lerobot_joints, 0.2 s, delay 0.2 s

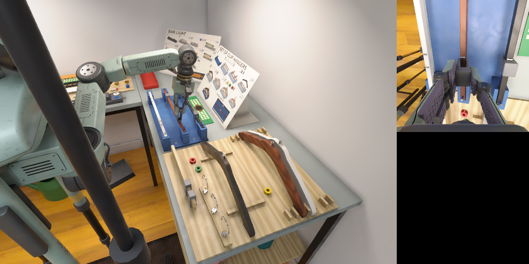R joints -85 109 83 94 68 106 81, 597 301 126, -20 1 -98, 98 -4 -20, 21. Torso joints 603. Base. Camera 376 -520 681, 27 73 -63, 93 -37 -3
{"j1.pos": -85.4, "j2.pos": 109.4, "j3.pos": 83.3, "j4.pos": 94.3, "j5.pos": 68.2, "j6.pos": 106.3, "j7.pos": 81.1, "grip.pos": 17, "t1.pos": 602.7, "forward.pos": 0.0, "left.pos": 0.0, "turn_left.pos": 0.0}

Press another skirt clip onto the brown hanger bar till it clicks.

{"j1.pos": -88.1, "j2.pos": 108.4, "j3.pos": 81.9, "j4.pos": 97.2, "j5.pos": 68.9, "j6.pos": 103.7, "j7.pos": 80.7, "grip.pos": 0, "t1.pos": 602.7, "forward.pos": 0.0, "left.pos": -0.1, "turn_left.pos": 0.0}
